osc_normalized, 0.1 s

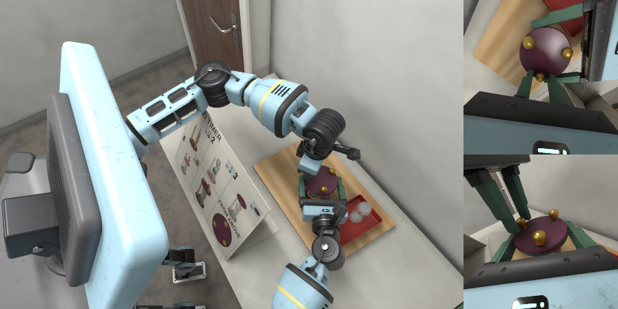R 613 188 133, 16 98 -14, 99 -17 -1, 95. L 583 209 164, 0 0 -100, -57 -82 0, 30. Base. Camera 402 -124 886, -4 50 -86, 99 -9 -10

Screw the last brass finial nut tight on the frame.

[0.000, 0.000, 0.000, 0.000, 0.000, 0.000, -0.53, 0.000, 0.000, 0.000, 0.000, 0.000, 0.000, 0.45, 0.000, 0.000, 0.000]
